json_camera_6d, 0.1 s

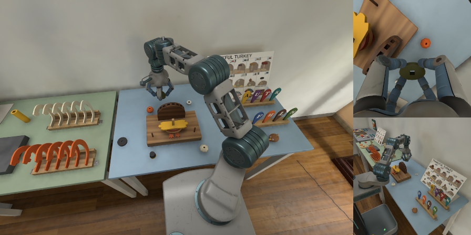R -91 -134 810, -1 58 81, -4 -81 58, 48, tips 0 -32 157, 33 0 157, 0 35 157, -35 0 157. Base. Head -7 54. Camera 740, 0 -59 -81
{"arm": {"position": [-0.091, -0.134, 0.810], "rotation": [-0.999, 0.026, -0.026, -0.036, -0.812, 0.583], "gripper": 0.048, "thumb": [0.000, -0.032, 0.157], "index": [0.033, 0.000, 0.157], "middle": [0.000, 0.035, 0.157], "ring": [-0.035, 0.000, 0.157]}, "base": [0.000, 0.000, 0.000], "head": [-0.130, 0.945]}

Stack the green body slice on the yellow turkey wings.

{"arm": {"position": [-0.086, -0.129, 0.774], "rotation": [-0.981, 0.157, -0.111, -0.192, -0.791, 0.580], "gripper": 0.033, "thumb": [0.000, -0.022, 0.154], "index": [0.017, 0.000, 0.152], "middle": [0.000, 0.019, 0.151], "ring": [-0.019, 0.000, 0.151]}, "base": [0.000, 0.000, 0.000], "head": [-0.130, 0.945]}
